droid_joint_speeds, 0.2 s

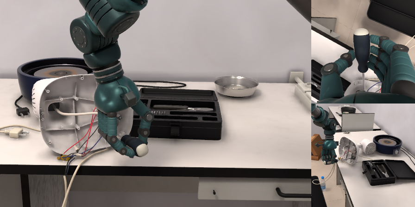R joints -57 46 88 17 60 -72, 383 444 91, -2 -30 -95, -42 87 -27, 24, tips 0 -23 145, 35 19 146, 12 19 146, -12 18 146, -35 16 146. Camera -571 403 510, 94 -1 -33, 0 -100 2

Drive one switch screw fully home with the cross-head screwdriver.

[0.17, -0.11, 0.15, -0.50, -0.18, 0.30, 0.93, 0.000, 0.000, 0.000, 0.000, 0.000, 0.000, 0.000, 0.000, 0.000, 0.000, 0.000, 0.000, 0.000, 0.000, 0.000]
